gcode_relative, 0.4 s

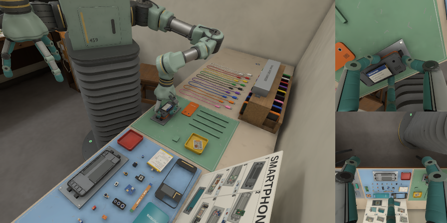R 390 -229 314, 0 0 -100, 0 100 0, 142, tips 0 -82 147, 71 41 147, -71 41 147. L 413 170 35, 1 -3 -100, 49 -87 3, 55, tips 0 35 146, 31 -18 146, -31 -18 146. Base. Camera 981 -130 584, -66 38 -65, 45 89 6

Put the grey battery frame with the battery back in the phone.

T2 G91 G1 X0.1 Y-0.5 Z-4.6 A0.0 B0.0 C0.0 S39.7
T2 M100 (thumb) 0.0 2.1 0.6
T2 M100 (index) 3.2 -1.8 0.9
T2 M100 (middle) -2.9 -1.3 1.0
